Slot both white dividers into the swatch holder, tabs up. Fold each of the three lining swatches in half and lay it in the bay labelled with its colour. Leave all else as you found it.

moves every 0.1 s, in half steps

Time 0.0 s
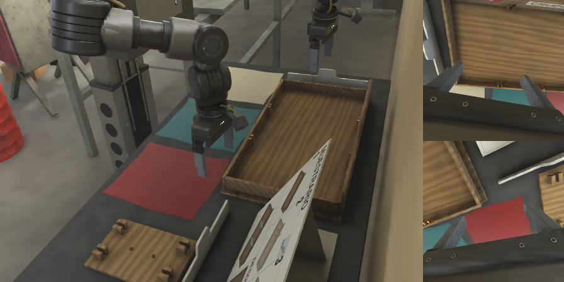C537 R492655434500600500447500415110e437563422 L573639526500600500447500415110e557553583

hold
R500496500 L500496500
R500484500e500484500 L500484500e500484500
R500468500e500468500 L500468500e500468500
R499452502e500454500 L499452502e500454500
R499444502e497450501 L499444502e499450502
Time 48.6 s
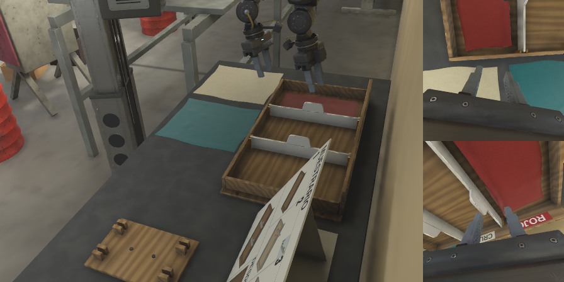C537 R572660525524595481564499577042e534563490 L535660555525595480436500423042e534580626

R444500525514536515500e501492505 L481498570515536518500e517466551
R441500526516534516500e501492498 L482500571516536516500e515458541
R442500529517534514500e499500490 L485500570517536514500e513456530
R439504530517534514500 L488504569518534513500e509464524
R438506531518534513500 L488504565521534512500e505480519
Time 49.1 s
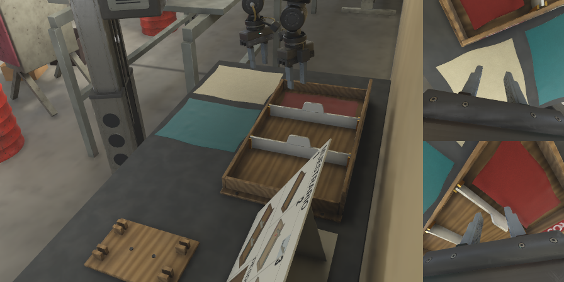C537 R556660532506599491586500552042e533563489 L531660574506599490414500448042e537570636

R437506533519536511500 L489506563521536512500e505478512
R438506536520536509500 L490506561520536509500e505468499
R437508537521534508500 L492508562521534508500e506464494
R436508539521534508500 L492508558521534508500
R433510540522534506500 L491510555522534506500
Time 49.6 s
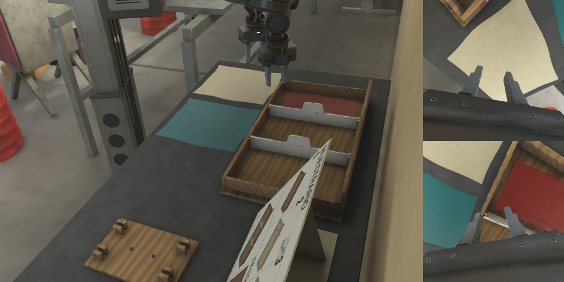C537 R540662541498600508597500523042e530570482 L528662589498600507403500477042e539564636

R434512543520534505500 L493510552521534503500
R435512545521534503500 L493512552521534503500
R434514550521534503500 L493512549521536503500e500486472
R434514550522534501500 L493516549521536500500e499478458
R436516551522534499500e470564487 L493516544522534499500
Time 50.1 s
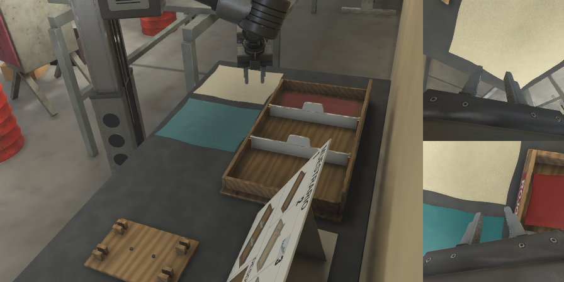C537 R523665553502597526600500493042e525582476 L527666602501597525400500507042e538561631

R435516553523534497500e469566494 L494516543521534496500
R434518554521534496500e468570503 L493516540521534496500
R436516555521534496500e466570511 L491516539521534496500
R438516559519534495500e465574517 L491516539520534493500
R448514551517528494500e467564518 L494514531516530493500
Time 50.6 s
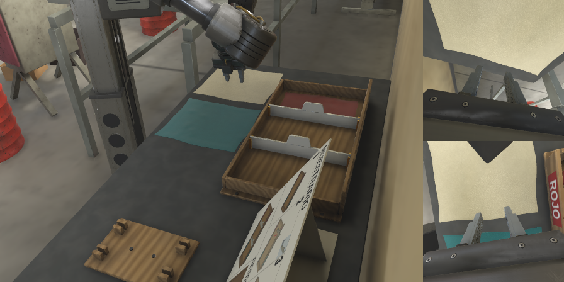C537 R509669565514591539594500466042e517599478 L525669611513591539406500534042e537564621

R460510537513522494500 L494510522513522494500
R479506520 L496506511
R492502509503504499500
L502500501500500500500
hold
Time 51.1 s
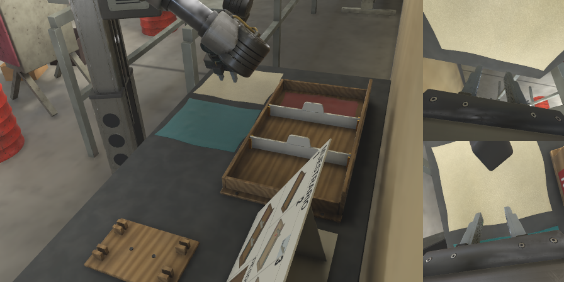C537 R504671571520588542590500457042e513606480 L524671614520588542410500543042e536567618

hold
R502514501 L498516499
R501534503501500498500 L499536502
R501554505 L500556504
R501560505 L501560505
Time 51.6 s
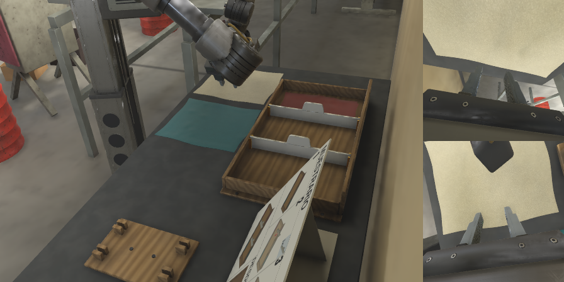C537 R504678571520588543590500457042e509610478 L524679615520588543410500543042e535572618

R502552504 L500552504
R501538503 L498538503
R501526503 L499526502
R499520502 L500518500
L500510500
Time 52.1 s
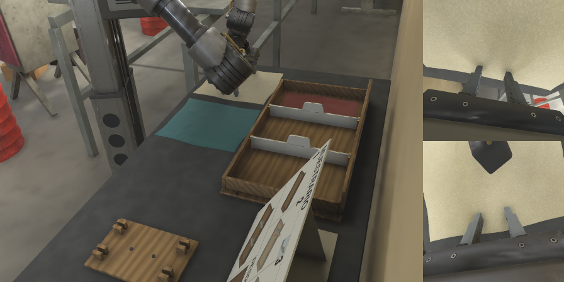C537 R504686572521588543590500457042e503616477 L524686615520588543410500543042e533580618

R500504500
L500506500500500500500
hold
hold
R500504500500500500490 L500506500500500500490
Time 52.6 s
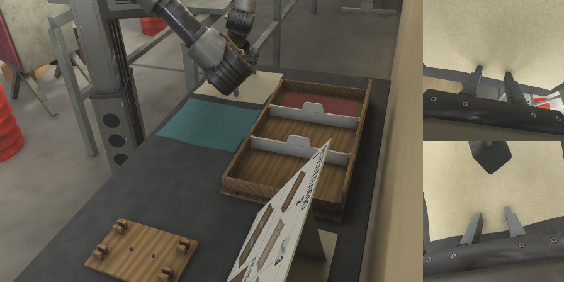C537 R504686572521588543590500457042e503616477 L524686615520588543410500543042e532580618

R500504500500500500490 L500506500499500502490
R500504500499500502490 L500506500497500501490
L500506500497500501490
R503504499498500499490 L500506500500500500490
R503504499498500499490e505496503 L500506500500500500490
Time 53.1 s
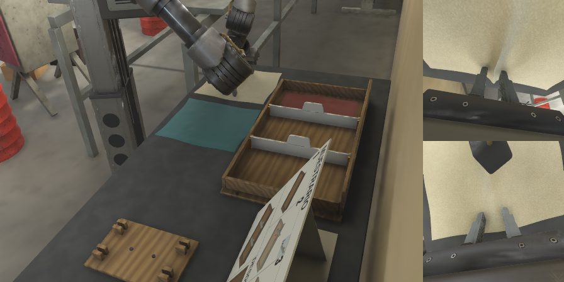C537 R504686572521588543590500457031e502616477 L524686615520588543410500543018e532580618

R503504499500500500490 L500506500500500500490
R504504500500500500490 L500506500499500502492
R503504499500500500490 L500506500499500502493
R503504499498500499493
R503504499498500499493
